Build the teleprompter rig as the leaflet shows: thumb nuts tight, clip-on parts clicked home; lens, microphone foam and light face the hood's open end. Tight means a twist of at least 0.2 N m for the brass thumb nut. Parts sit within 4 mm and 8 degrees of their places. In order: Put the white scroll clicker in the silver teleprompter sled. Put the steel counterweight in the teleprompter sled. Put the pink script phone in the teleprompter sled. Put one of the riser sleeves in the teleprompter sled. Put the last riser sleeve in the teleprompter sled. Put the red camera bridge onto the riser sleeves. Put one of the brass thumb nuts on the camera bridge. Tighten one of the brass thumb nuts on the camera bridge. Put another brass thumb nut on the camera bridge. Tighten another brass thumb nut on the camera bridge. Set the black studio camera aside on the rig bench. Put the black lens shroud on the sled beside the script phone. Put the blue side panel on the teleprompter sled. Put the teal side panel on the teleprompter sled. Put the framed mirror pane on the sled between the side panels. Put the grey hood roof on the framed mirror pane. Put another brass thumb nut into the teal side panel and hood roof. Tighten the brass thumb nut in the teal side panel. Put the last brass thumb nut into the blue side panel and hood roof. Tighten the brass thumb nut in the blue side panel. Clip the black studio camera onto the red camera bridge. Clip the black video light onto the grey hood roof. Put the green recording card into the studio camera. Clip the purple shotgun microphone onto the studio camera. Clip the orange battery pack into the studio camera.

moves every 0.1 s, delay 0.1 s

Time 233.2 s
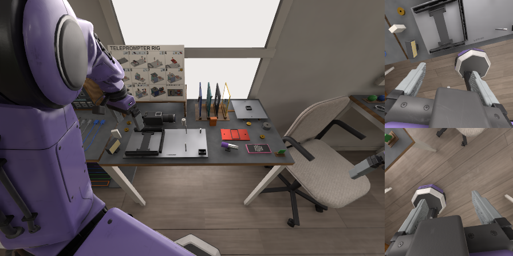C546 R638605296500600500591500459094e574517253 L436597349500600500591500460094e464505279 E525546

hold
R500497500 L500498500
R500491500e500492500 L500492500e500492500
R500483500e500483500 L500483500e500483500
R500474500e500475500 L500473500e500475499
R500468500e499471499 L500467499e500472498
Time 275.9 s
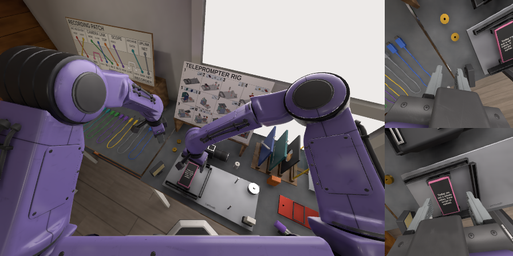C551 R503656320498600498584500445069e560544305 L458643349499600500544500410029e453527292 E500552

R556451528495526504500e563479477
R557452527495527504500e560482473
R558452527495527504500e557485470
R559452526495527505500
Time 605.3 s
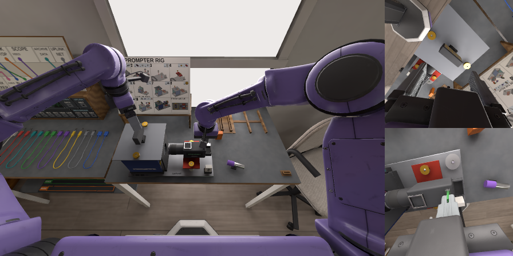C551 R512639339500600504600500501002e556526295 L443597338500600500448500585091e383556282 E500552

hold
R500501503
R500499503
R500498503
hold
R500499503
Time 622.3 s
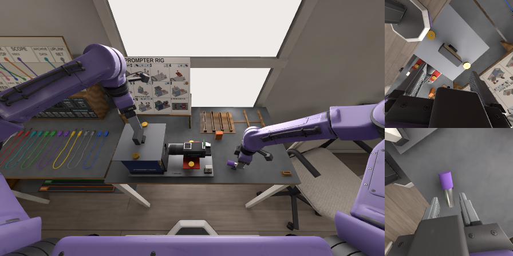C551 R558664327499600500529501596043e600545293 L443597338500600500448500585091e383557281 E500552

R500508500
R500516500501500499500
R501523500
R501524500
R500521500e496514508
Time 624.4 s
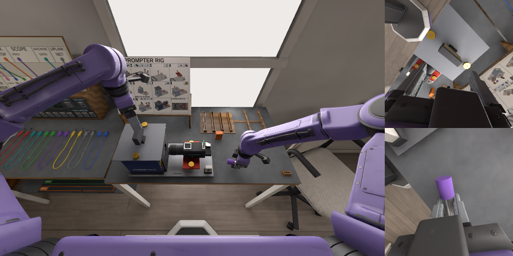C551 R554665325500600501528499596021e596544294 L443597338500600500448500585091e383557281 E500552

R451450479499494500500e483468492
R447452482499493500500e477471496
R444455486500492500500e473474498
R442456493500492500500e471479501
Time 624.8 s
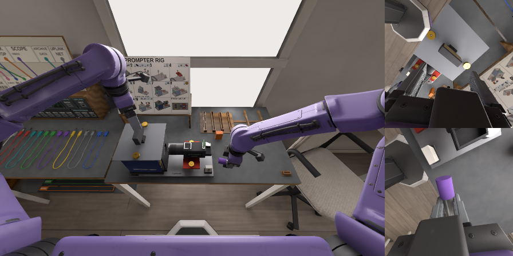C551 R540651319500600501522499598021e592536292 L443597338500600500448500585091e383556281 E500552

R441457499500492500500e469485503
R441458508499492500500
R442459516499492500500
R443463526499491501500
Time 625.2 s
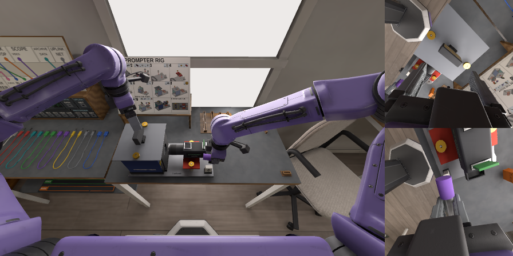C551 R521637319501600501513499599021e582530293 L443597338500600500448500585091e383556281 E500552

R445470534500491501500
R448486542500492501500
R453502545501492501500e460528523
R465516537e467531521
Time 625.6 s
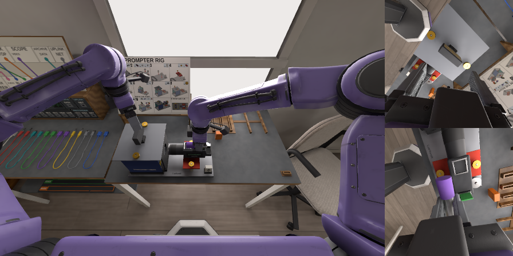C551 R504628330501600500504500600021e570531297 L443597338500600500448500585091e383556281 E500552

R478524525501496501500
R490520513
hold
hold
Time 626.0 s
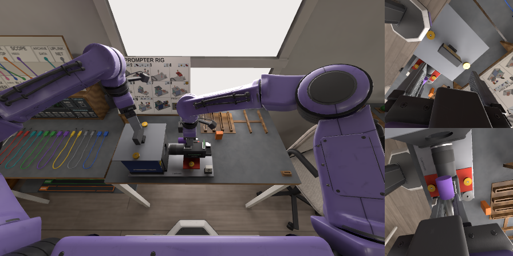C552 R496634338500600500499500600021e561539302 L443597338500600500448500585091e383556281 E500552

hold
hold
hold
R501504500
R502507500499501500500
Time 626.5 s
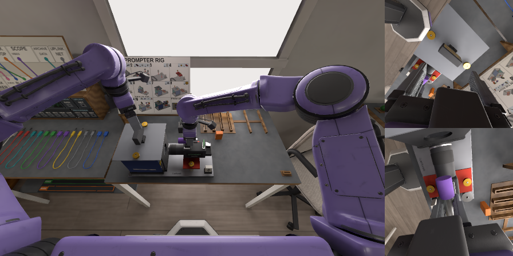C551 R496635338500600500499500600021e561540303 L443597338500600500448500585091e383556281 E500552

R502509500
R501508500
R500507500
R500506500
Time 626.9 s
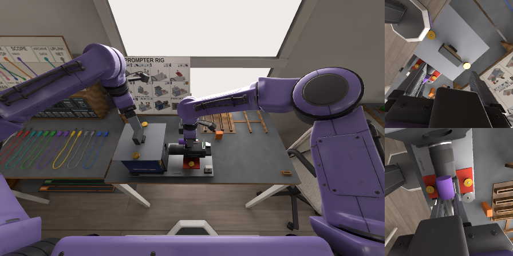C551 R496637339500600500500500600021e560541303 L443597338500600500448500585091e383556281 E500552

hold
hold
hold
hold
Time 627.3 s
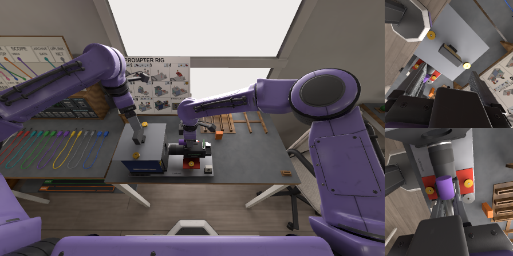C551 R496639339500600500500500600021e560542304 L443597338500600500448500585091e383556281 E500552

R500505500
R500508500
R500512500
R500515500
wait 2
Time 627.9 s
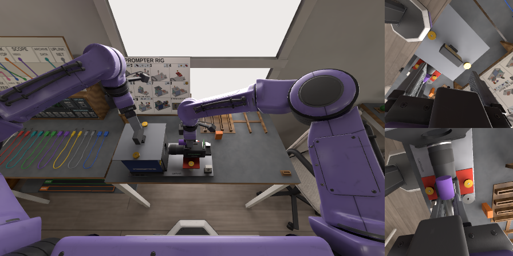C551 R496639339500600500500500600021e559542305 L443597338500600500448500585091e383557282 E500552

R500510500
R500506500
R500503500
R500501500
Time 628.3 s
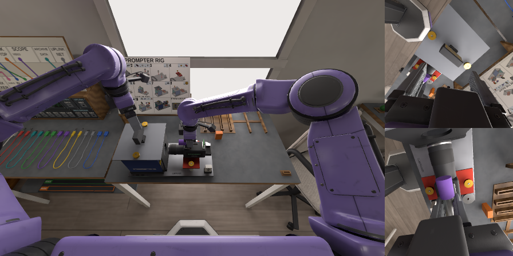C551 R496639339500600500500500600021e559542305 L443597338500600500448500585091e383557282 E500552

R500500500
R500499500
hold
hold
hold
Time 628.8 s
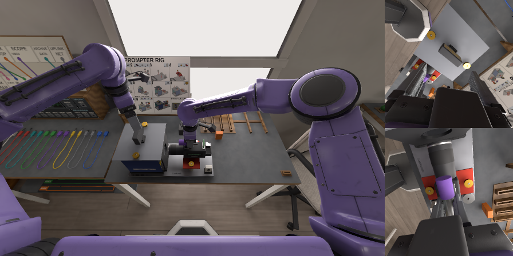C551 R496639338500600500500500600021e560541303 L443597338500600500448500585091e383556281 E500552

R500498500
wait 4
R500499500
R500501500499500500514
hold
hold
hold
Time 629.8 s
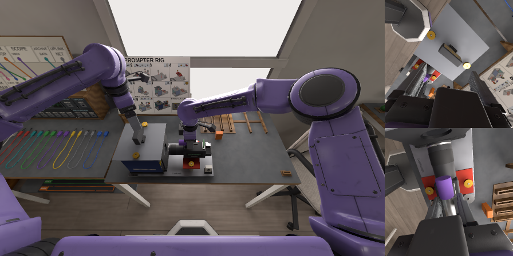C551 R496639339500600500500500600035e560542304 L443597338500600500448500585091e383556281 E500552

R500499500
R501488500
R502476501500501500500e506489495
R509462507500509500500e511483492
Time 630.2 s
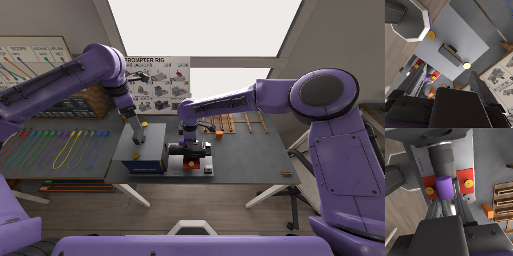C551 R496637339500600499500501600035e560540303 L443597338500600500448500585091e383556281 E500552

R518456514500518499523e515480489
R528462523500529500500
R535475529500536500500
R539491533500540500500
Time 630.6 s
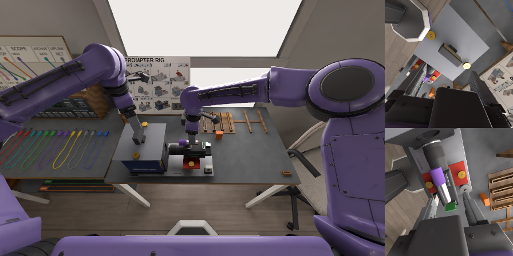C551 R501626342500600500516500599058e564536301 L443597338500600500448500585091e383556281 E500552

R541504534500541500500
R541516534500542500500
R540524533500541500500e505513507
R539534532500540500500e503520511
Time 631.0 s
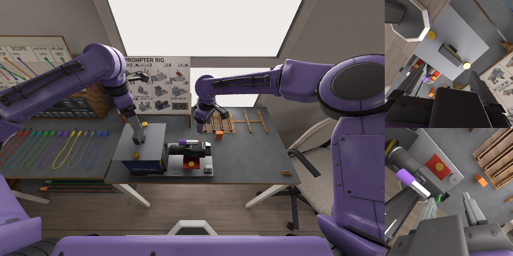C551 R513625353500600500557500582058e567534299 L443597338500600500448500585091e383556281 E500552

R538542531500538499500e501526513
R537549530500537499500
R536552529501536499500
R534554528501535500500
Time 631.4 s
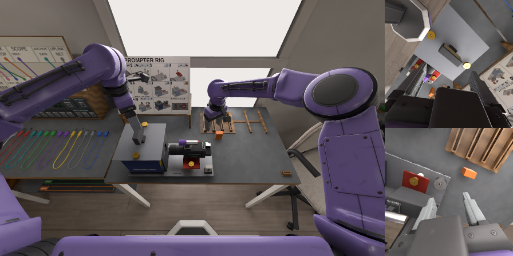C551 R525637364500600499587501549058e567542303 L443597338500600500448500585091e383556281 E500552

R531553526501532500500
R525548521501526500500
R518539515501518500500
R510525508501510500500
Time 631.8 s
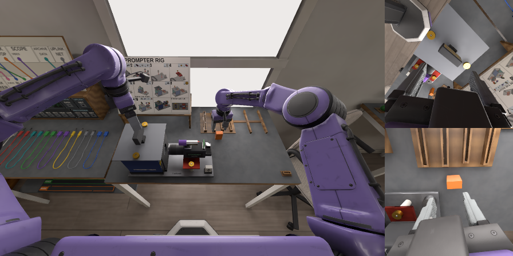C551 R536654372500600499599500514058e566555308 L443597338500600500448500585091e383556281 E500552

R504513504
hold
hold
hold
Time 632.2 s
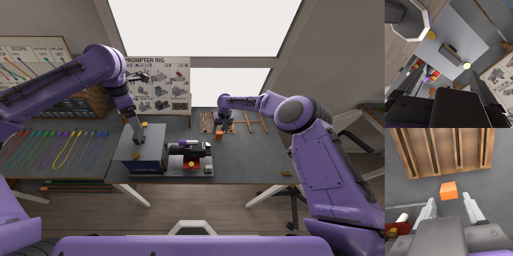C551 R538661374500600500600500505058e565561309 L443597338500600500448500585091e383556281 E500552

hold
R501507499
R501515499
R501521499
R500523499
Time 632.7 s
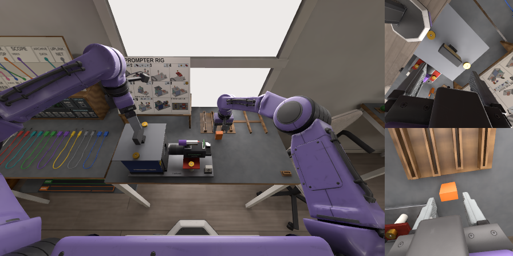C551 R538662374500600500600500506058e564562309 L443597338500600500448500585091e383556281 E500552

R500519500
R500515499
R500509500
R500506500501500500460
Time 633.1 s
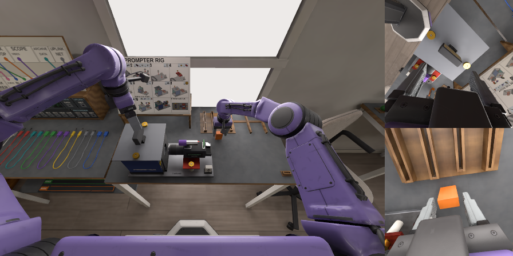C551 R538669374500600500600500506058e563567310 L443597338500600500448500585091e383556281 E500552

R500503500501500500460
R500501500500500500460
R500501500500500500490
R500501500500500500490
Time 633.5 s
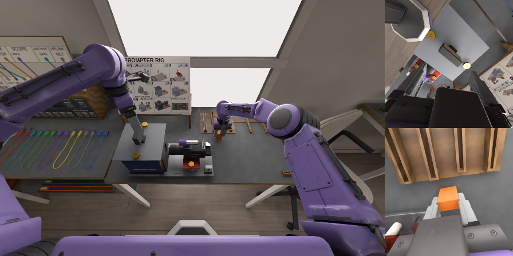C551 R538670374500600500600500506039e563567310 L443597338500600500448500585091e383556281 E500552

R500501500500500500490
R500499500
R500488499
R499474498500497500500e508479498
R494456490500487500500e513461494
R489445479500474500500e517450490
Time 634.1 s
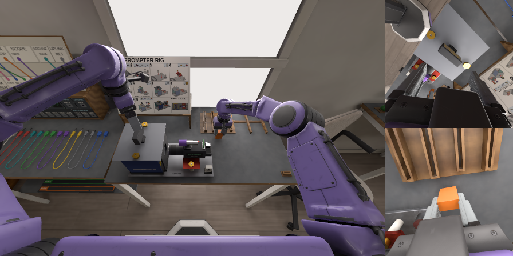C552 R538666374500600500600500507039e564565309 L443597338500600500448500585091e383556281 E500552

R484441470500464500500e518445486
R481442465500458499500e518448483
R480445463499455499500
R480449462499454499500
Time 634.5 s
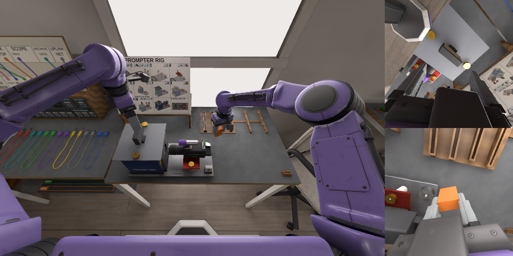C551 R533648365500600501590500544039e569548306 L443597338500600500448500585091e383556281 E500552

R480451463499454500500
R479453463499454500500
R479454463499454500500e518477482
R479458462499454500500e518482484
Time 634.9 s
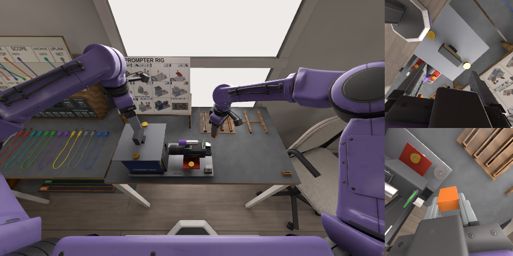C551 R526631352500600501552500586039e576534298 L443597338500600500448500585091e383556281 E500552

R480468463500454500500e516488487
R481482465500456500500e512495493
R486512474500467500500e505507503
R492539484e498518512
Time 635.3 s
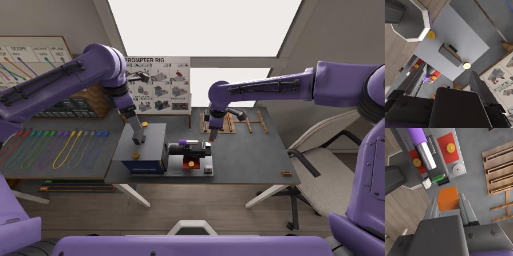C551 R521623341500600501511499599039e580531295 L443597338500600500448500585091e383556281 E500552

R497551493499492500500e493523516
R499547498e493521514
R500529500
R500514499
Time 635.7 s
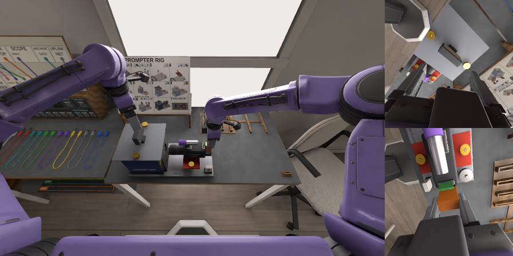C552 R519637339500600500499500600039e579537298 L443597338500600500448500585091e383556281 E500552

R500504499
hold
hold
hold
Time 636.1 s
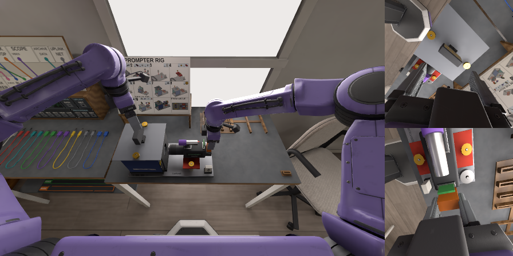C551 R519640339500600500499500600039e578539300 L443597338500600500448500585091e383556281 E500552

R500502500
R500505500500499499500
R500507499
R500507499
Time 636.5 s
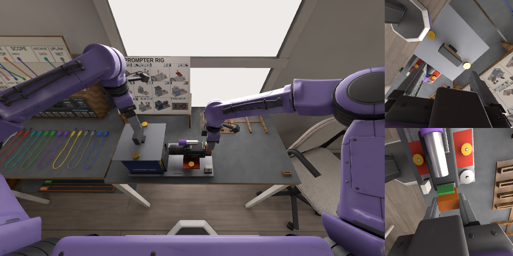C551 R519640339500600500499500600039e578539300 L443597338500600500448500585091e383556281 E500552

R500507500500500500500
R500506500
hold
hold
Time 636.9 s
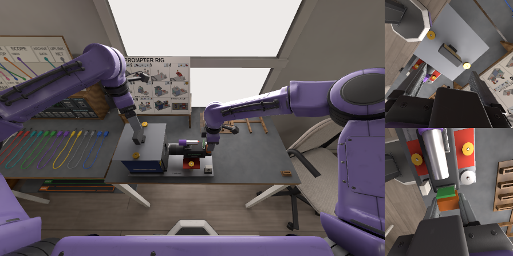C551 R519643339501600500499500600039e577540301 L443597338500600500448500585091e383556281 E500552

hold
R500506500
R500511500
R500517500
R500518500
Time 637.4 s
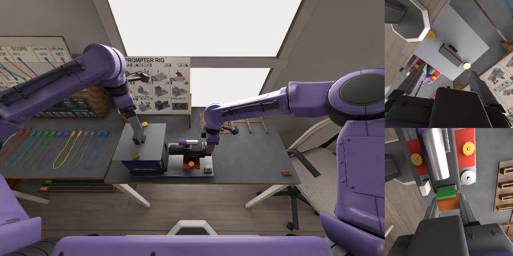C551 R519645339501600500499500600039e576541302 L443597338500600500448500585091e383556282 E500552

R500514500
hold
R500505500
R500503500
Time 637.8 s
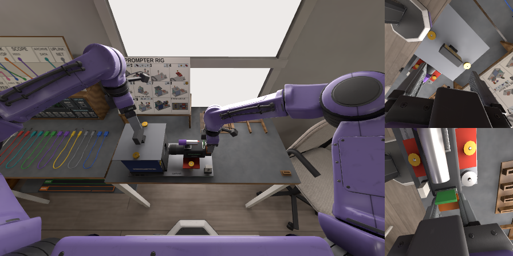C551 R519647339500600500499500600039e576542303 L443597338500600500448500585091e383557282 E500552

R500501500
R500499500
hold
R500498500
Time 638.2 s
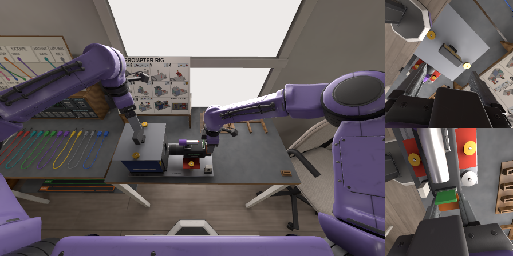C551 R519647339500600500499500600039e576542302 L443597338500600500448500585091e383556281 E500552

hold
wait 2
L500493499500495500500
R500500500500500500514 L500485499500490500500
L500478499500482500500
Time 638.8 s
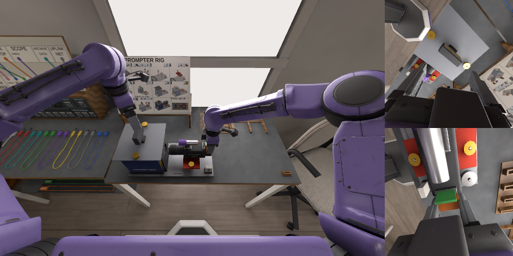C551 R519647338500600500499500600039e576542302 L443596338500600500446500584091e383556281 E500552

R500498500 L500475500500475500500
R500490500e505498498 L500476500500471500500
R500478500 L500479500500470500500
R503462498 L500486500500474500500
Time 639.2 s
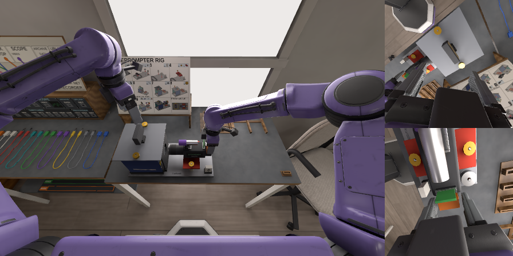C551 R519645339500600500499500600053e576542302 L443588338500600500426500567091e384551280 E500552

R507450495 L500492499500480500500
R512444492 L500497499500488500500
R517442489500500500517e526473473
R521443487e529476470
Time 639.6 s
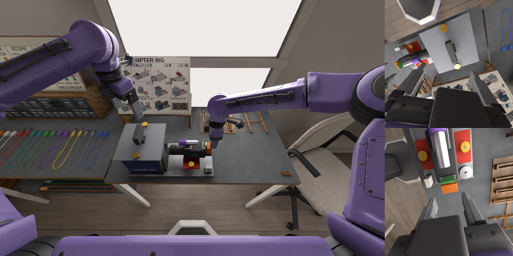C551 R522630337500600500499500600056e581535297 L443586338500600500413500549091e385547279 E500552

R523446486
R522455487
R518467488
R512481492
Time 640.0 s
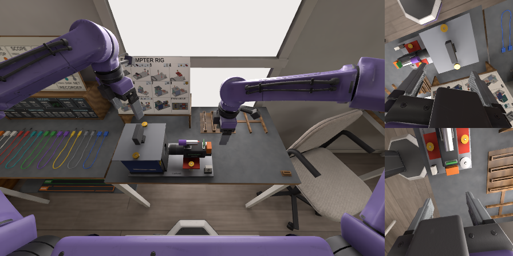C551 R529613333500600501499499600070e590527287 L443586338500600500413500548091e385547279 E500552

hold
R502497499
hold
hold
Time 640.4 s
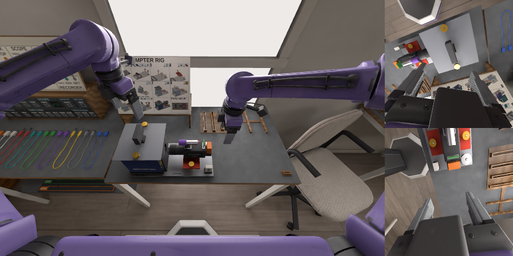C551 R531610332500600500499500600070e593525284 L443586338500600500413500549091e385547279 E500552

hold
hold
hold
hold
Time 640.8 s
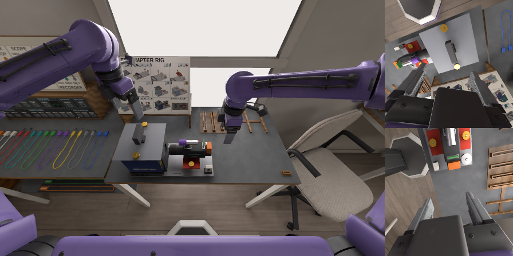C551 R531609332500600500499500600070e593525284 L443586338500600500413500549091e385547279 E500552

hold
hold
hold
hold
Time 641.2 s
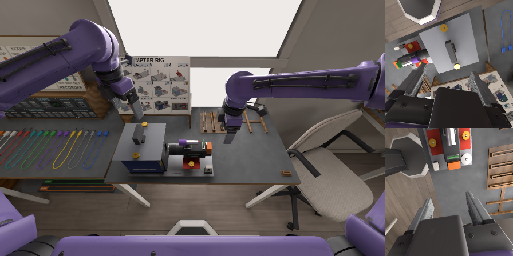C551 R531610332500600500499500600070e593525284 L443586338500600500413500549091e385547279 E500552

done
